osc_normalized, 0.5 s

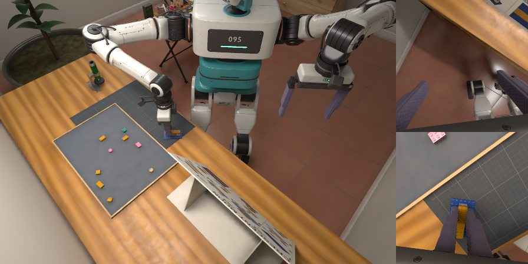R 360 -251 829, 0 0 -100, -100 -10 0, 15. L 462 214 1099, 0 0 -100, 0 -100 0, 128. Base. Camera 986 -77 1665, -60 -4 -80, -7 100 0

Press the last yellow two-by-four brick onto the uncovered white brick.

[0.003, -0.003, -0.094, 0.000, 0.000, 0.000, 1.00, 0.000, 0.000, 0.000, 0.000, 0.000, 0.000, -1.00, 0.000, 0.000, 0.000]
